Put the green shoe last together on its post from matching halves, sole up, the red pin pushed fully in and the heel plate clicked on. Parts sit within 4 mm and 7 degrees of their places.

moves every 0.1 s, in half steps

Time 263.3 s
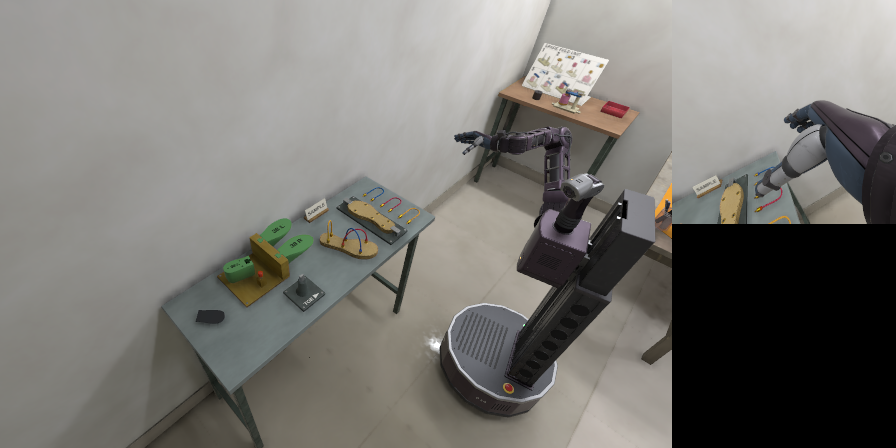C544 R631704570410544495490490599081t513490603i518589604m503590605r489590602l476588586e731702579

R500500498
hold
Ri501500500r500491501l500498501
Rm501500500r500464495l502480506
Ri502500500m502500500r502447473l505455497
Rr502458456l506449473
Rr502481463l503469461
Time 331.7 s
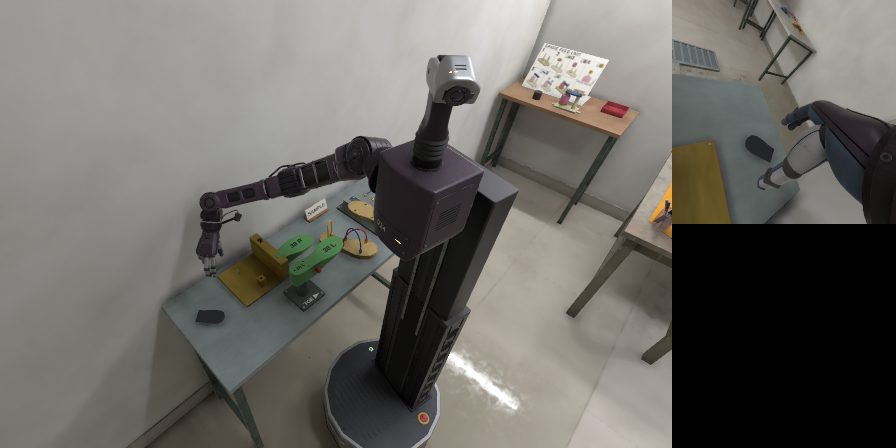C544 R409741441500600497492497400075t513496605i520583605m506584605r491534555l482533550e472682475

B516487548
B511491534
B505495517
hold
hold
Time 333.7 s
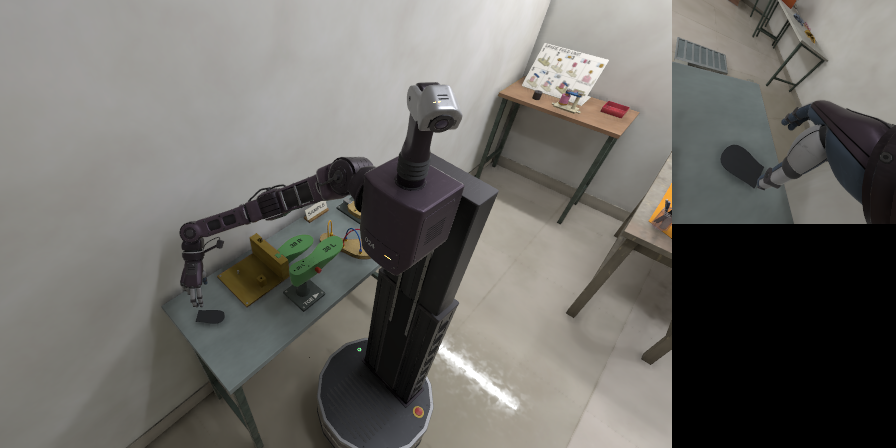C544 R402756426500600497503497400075t513496605i520583605m506584605r491534555l482533550e460696465

R503544497e500544498
R502540500e498542500
R502542500e498544500
R502544500e500546500
R502544500e500546498
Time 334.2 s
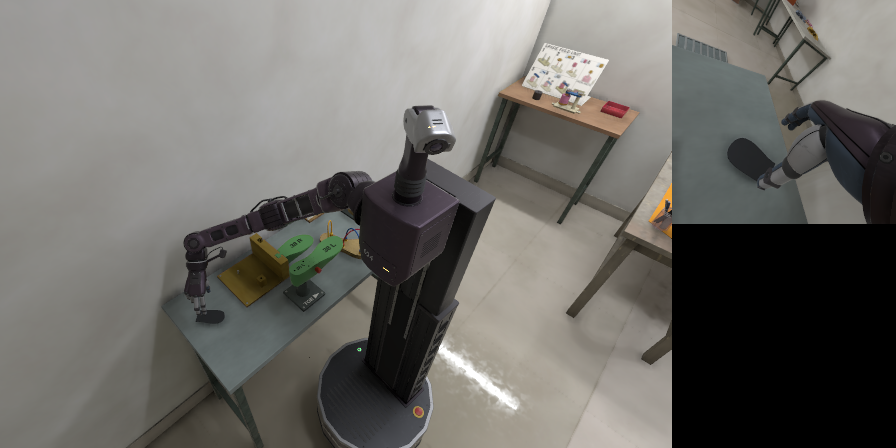C544 R402767426500600497503497400075t513496605i520583605m506584605r491534555l482533550e460707465

R502542500e500544500
R502540500e499544502
R501532498e500544508
R502520500e500530506
Re500512502
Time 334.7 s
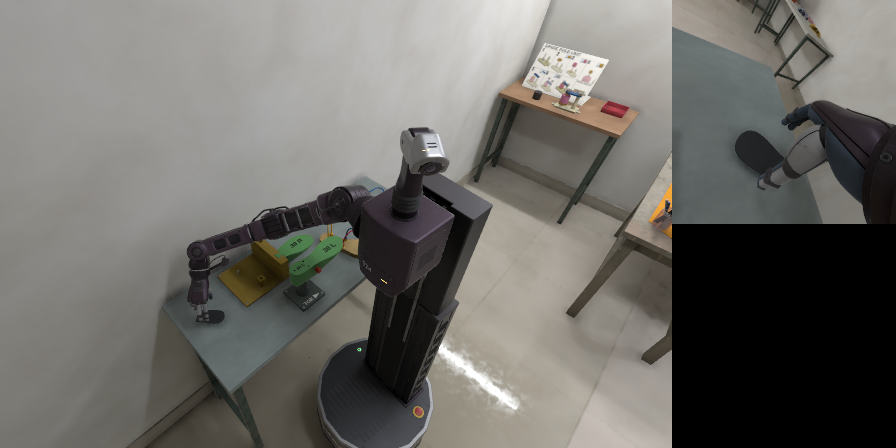C544 R402776426500600497503497400075t513496605i520583605m506584605r491534555l482533550e460717466

hold
hold
hold
hold
R504500499
R504502499
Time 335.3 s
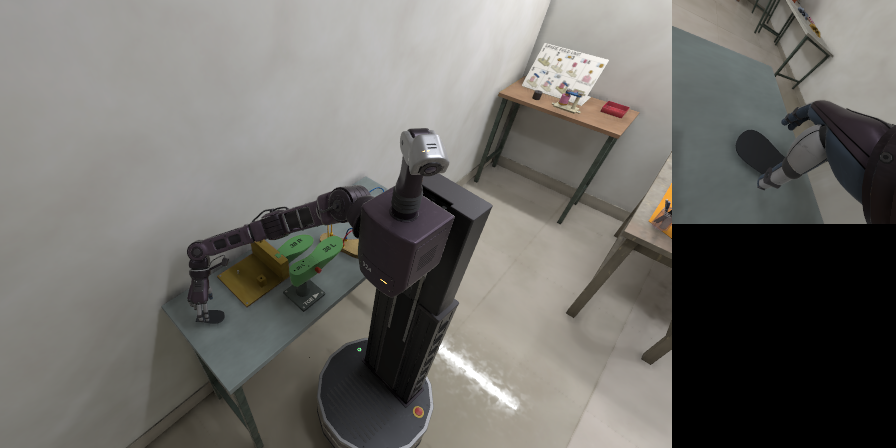C544 R402776426500600497503497400075t513496605i520583605m506584605r491534555l482533550e460717466

hold
hold
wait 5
R504498501
hold
hold
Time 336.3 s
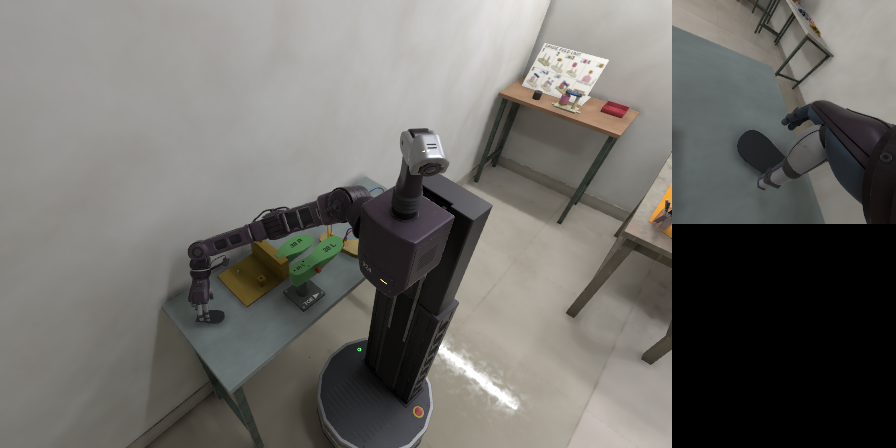C544 R402776426500600497503497400075t513496605i520583605m506584605r491534555l482533550e461717467

hold
R502512500t500503500i500497500m500496500
R501526498t500504501i500498501m500497501l500500499
R501538498t500503500i500498500m500497501l500499500
R501544498t500503500m500498500l500500499
